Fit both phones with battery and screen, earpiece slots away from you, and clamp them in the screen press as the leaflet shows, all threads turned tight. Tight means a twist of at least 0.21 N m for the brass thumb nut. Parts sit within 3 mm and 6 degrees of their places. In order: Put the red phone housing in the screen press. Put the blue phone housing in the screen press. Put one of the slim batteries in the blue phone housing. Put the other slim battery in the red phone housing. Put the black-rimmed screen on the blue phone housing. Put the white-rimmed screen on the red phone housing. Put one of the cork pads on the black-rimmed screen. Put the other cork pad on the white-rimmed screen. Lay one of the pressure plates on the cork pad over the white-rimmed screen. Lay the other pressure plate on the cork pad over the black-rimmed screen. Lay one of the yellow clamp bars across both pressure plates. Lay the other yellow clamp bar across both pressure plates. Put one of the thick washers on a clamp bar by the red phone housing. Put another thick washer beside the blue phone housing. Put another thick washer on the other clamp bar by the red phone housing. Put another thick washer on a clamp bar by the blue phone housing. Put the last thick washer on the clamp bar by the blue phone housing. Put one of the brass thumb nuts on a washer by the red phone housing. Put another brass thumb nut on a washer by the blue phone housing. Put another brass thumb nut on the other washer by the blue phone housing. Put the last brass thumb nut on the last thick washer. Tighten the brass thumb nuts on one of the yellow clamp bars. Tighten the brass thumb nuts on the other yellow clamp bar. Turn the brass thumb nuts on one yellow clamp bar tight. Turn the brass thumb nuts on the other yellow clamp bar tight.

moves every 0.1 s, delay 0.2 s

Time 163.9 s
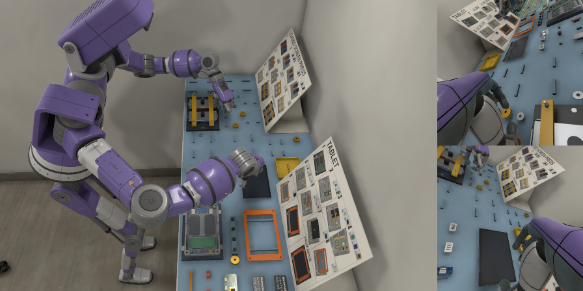C547 R523750439500600500549500587036t515511612i515582614m506543574r490540566e453696374 L505766536502600494444506582014t517474607i517432608m506456574r490460566e421729571

L503515497500501499500
L500508500
L500502500
hold
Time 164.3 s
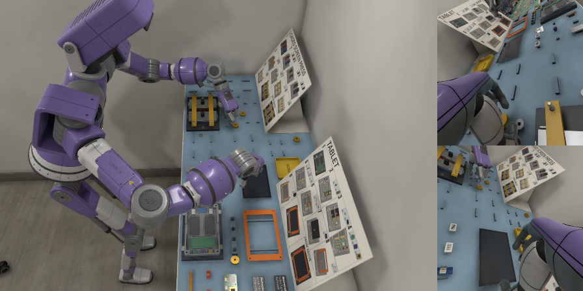C547 R523750439500600500549500587036t515511612i515582614m506543574r490540566e453696374 L507772533503600494447506585014t517474607i517432608m506456574r490460566e423731568

hold
L500508500
L500516500
L500519500
L500515500
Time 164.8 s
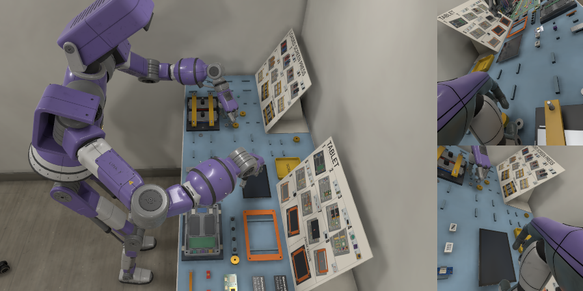C547 R523750439500600500549500587036t515511612i515582614m506543574r490540566e453696374 L507774533503600494447507585014t517474607i517432608m506456574r490460566e423732567

L500509500
Lt500497500i500503500
L500501500t500495500i500505500
Li501505500
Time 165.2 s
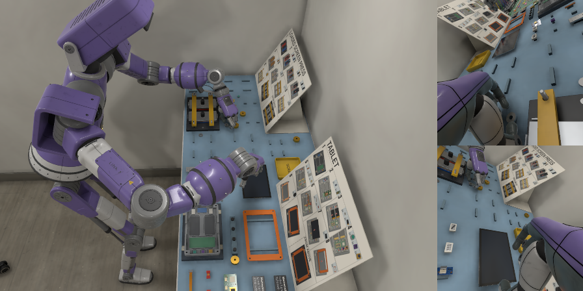C547 R523750439500600500549500587036t515511612i515582614m506543574r490540566e453696374 L507779533503600494447506585014t517473607i517432608m506456574r490460566e423733566

Li501505500
Li501505500
Lt500499500i500505500
Lt500498500i500505500
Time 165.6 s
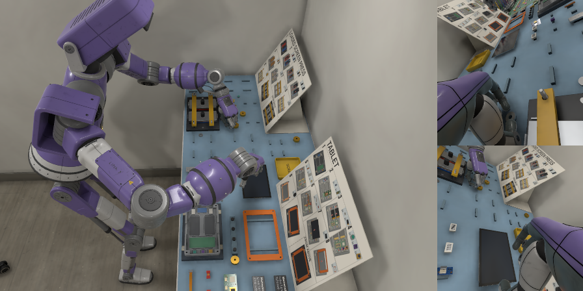C547 R523750439500600500549500587036t515511612i515582614m506543574r490540566e453696374 L507779533503600494447506585006t517469607i518438608m506456574r490460566e423733566

Li500503500
L500501500t500499499i500502499
L500500500t501497498i501504497m500500497r500500497
L500496500
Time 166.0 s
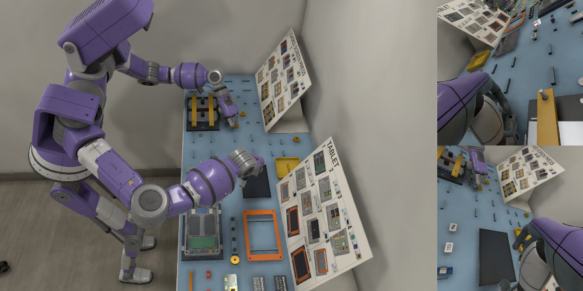C547 R523750439500600500549500587036t515511612i515582614m506543574r490540566e453696374 L507779533503600494447506585004t517468607i518441609m506456574r490460566e423733566

L499488500t500496498i501506497m500500497r500500497
L498474500500498499500m500500497r500500497
L494463499500494499500i501505498m500500497
L482468497500484500500m500500497r500500497
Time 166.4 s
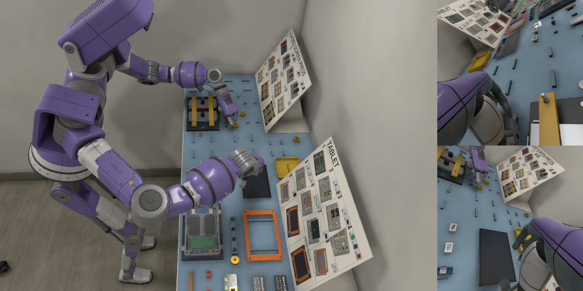C547 R523750439500600500549500587036t515511612i515582614m506543574r490540566e453696374 L507775533503600494446507584004t518468607i518441608m506456570r490460562e422732567

L471483494500474501500e459507508
L467494493499471500500m500500497r500499498e454512501
L471498494499474499500
L479502495499480500500
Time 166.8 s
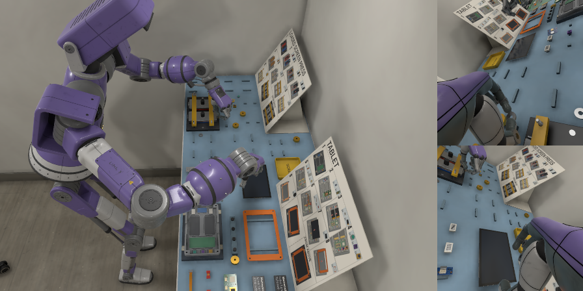C547 R523750439500600500549500587036t515511612i515582614m506543574r490540566e453696374 L497765531505600496424507565004t518468607i518441609m506456567r490459559e409733571

L487503497500487500500m500499499r500499499
L493503498500493500500
hold
hold
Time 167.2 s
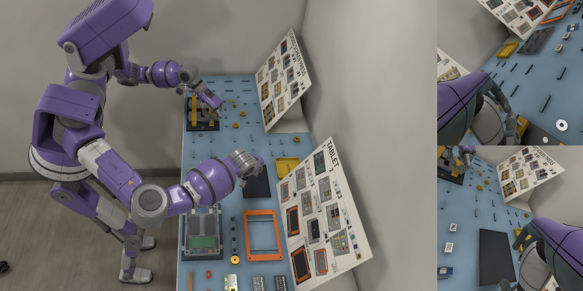C547 R523750439500600500549500587036t515511612i515582614m506543574r490540566e453696374 L491766530507600496412508547005t518468607i518441609m506455565r490458558e399737569

hold
L500501500501501501500
L500501500501500502500
L501502500501500503500
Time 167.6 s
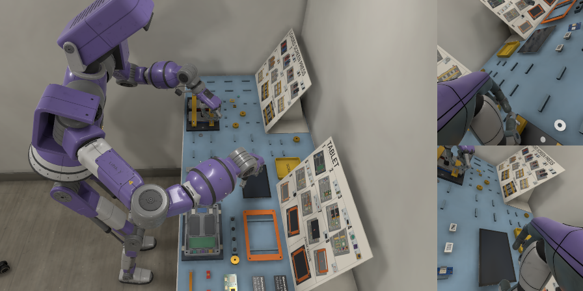C547 R523750439500600500549500587036t515511612i515582614m506543574r490540566e453696374 L491766530506600497412507547005t518468607i518441609m506455565r490458557e399737569

hold
L501502500501500502500
L500501500501500502500
L500502500501500503500
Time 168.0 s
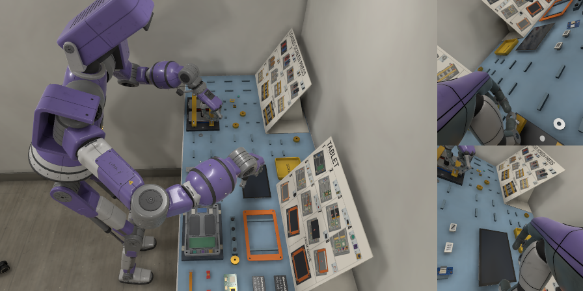C547 R523750439500600500549500587036t515511612i515582614m506543574r490540566e453696374 L491767530503600498412504547005t518468607i518441609m506455565r490458557e401737569

L500502500501500503500
L501503500
L500504500500500501500
L500505500
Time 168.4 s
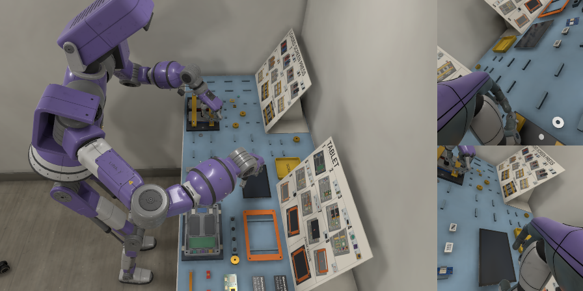C547 R523750439500600500549500587036t515511612i515582614m506543574r490540566e453696374 L491768530500600499412500547005t518468607i518441609m506455565r490458557e403737568

L500505500
L500505500
L500505500
L500505500
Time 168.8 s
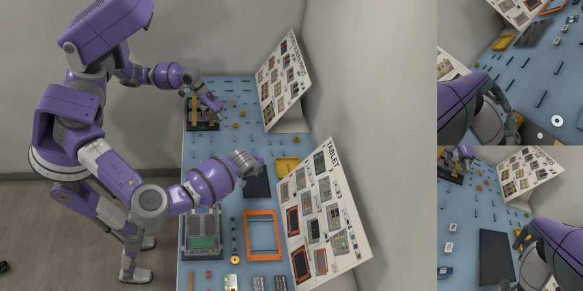C547 R523750439500600500549500587036t515511612i515582614m506543574r490540566e453696374 L491770530499600499412500547005t518468607i518441609m506455565r490458557e403737568

L500505500
L500505500
hold
hold
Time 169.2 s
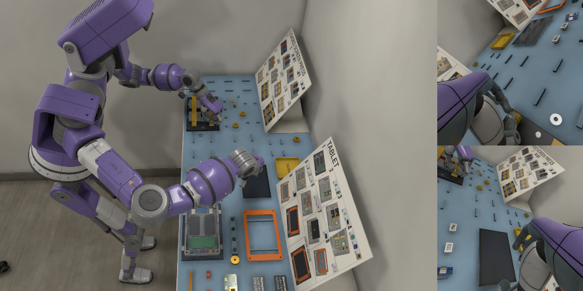C547 R523750439500600500549500587036t515511612i515582614m506543574r490540566e453696374 L491772530499600499412500547005t518468607i518441609m506455565r490458557e402737568

hold
Lt499498499i500503498
L499499499t501500500i500501500
L493490494500496499500t500501500i500499500
L485484487500491498500t500502500i500498500
L474490478499486496500t500503500i500496500
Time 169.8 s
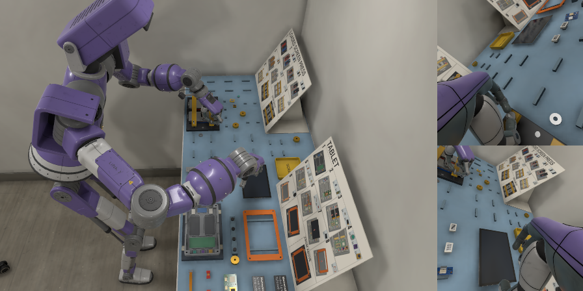C547 R523750439500600500549500587036t515511612i515582614m506543574r490540566e453696374 L490772530499600499412500547005t518468607i518441609m506455565r490458557e401738567

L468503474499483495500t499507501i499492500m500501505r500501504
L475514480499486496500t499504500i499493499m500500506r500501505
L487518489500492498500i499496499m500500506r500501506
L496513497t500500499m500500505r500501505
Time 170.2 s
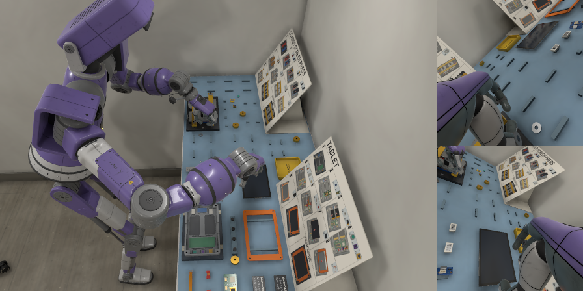C547 R523750439500600500549500587036t515511612i515582614m506543574r490540566e453696374 L480770521505600498404505528013t517473607i518435608m506456567r490458559e388743559

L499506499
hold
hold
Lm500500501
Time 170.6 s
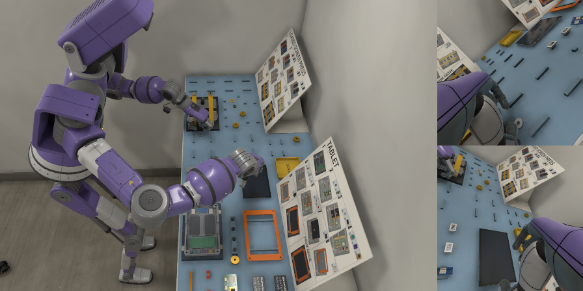C547 R523750439500600500549500587036t515511612i515582614m506543574r490540566e453696374 L478774520506600499403506524015t517474606i517432608m506456573r490460565e386743557

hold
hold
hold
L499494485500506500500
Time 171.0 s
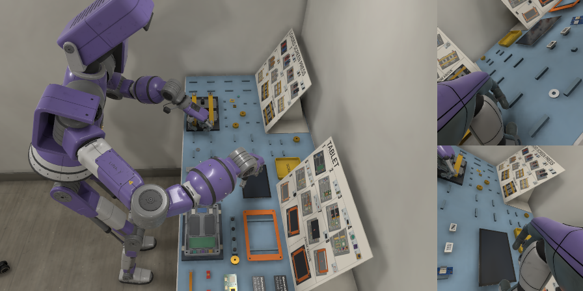C547 R523750439500600500549500587036t515511612i515582614m506543574r490540566e453696374 L478774520506600499403506524015t517474606i517432608m506456574r490460566e386743557

L497489470500513500500
L496491456499519500500
L496499453499520500500
L496506461499517500500
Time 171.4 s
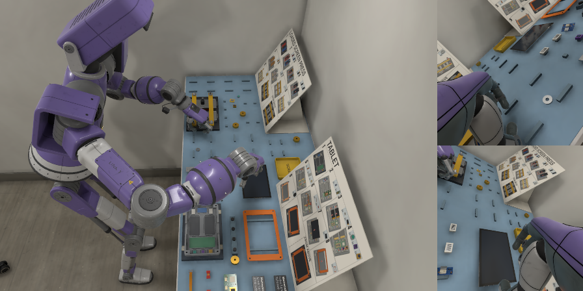C547 R523750439500600500549500587036t515511612i515582614m506543574r490540566e453696374 L478771512506600498407506535015t517474606i517432608m506456574r490460566e391744557

L497509474500512500500
L498507488
hold
L500501500
